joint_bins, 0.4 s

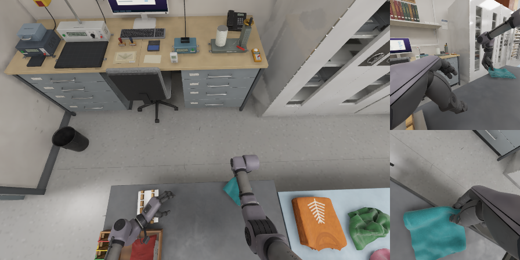R joints 4 0 64 0 -76 2, 314 -267 813, -69 3 -72, 72 -2 -70, 1, tips 16 43 124, 22 62 128, 5 56 126, -12 41 61, -27 39 55. L joints -37 14 98 106 -43 -76, 198 129 900, 13 -68 -72, -88 26 -41, 73, tips 15 -3 124, 24 -91 126, 5 -91 126, -11 -40 66, -27 -37 60. Torso joints 685. Base. Camera 220 -2 1775, 41 -1 -91, -3 -100 0

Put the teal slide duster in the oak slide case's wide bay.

120 128 146 128 123 128 2 128 128 128 128 126 127 128 128 128 128 128 128 128 128 128 128 128 128 128 128 128 195 128 128 128 128 128 128 128 128 128 128 128 128 128 128 128 128 128 128 128
